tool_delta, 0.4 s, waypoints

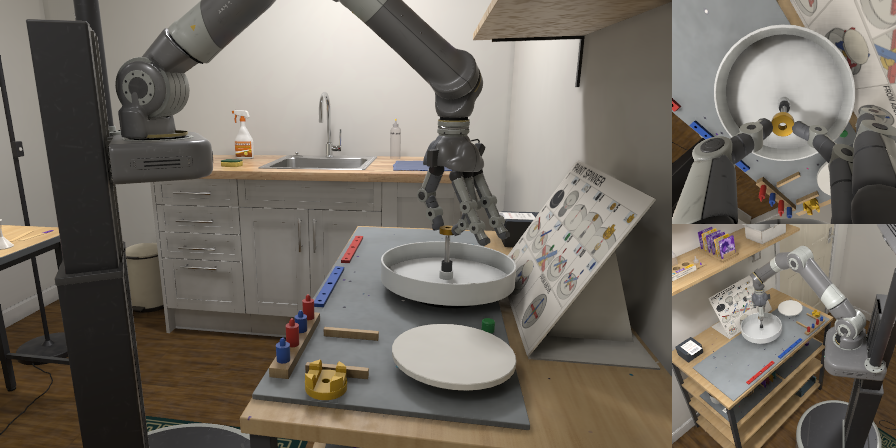R 222 256 981, 0 100 2, 62 2 -78, 26, tips 0 -28 176, 30 105 172, 0 22 178, -30 105 172. Base. Camera 416, 0 25 97, 100 2 0

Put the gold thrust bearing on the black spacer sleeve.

R500500510500500500485t500511497i500503498m500485495r500503498 B500500500
